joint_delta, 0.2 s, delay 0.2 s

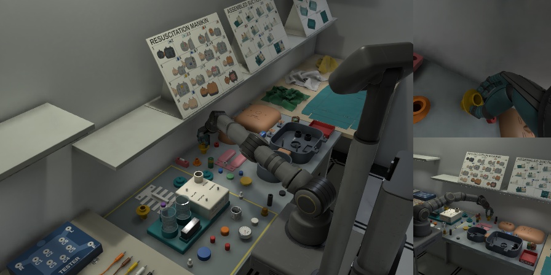R joints 8 74 -46 41 55 41 -17, 675 -257 53, 0 0 -100, 90 -43 1, 31, tips 13 17 104, 20 61 105, 5 61 105. Torso joints 515. Base. Camera -160 892 1018, 48 -68 -55, -82 -58 0

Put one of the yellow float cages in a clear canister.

R500502501500501498499487t500506500i500492500m500492500 B500500500
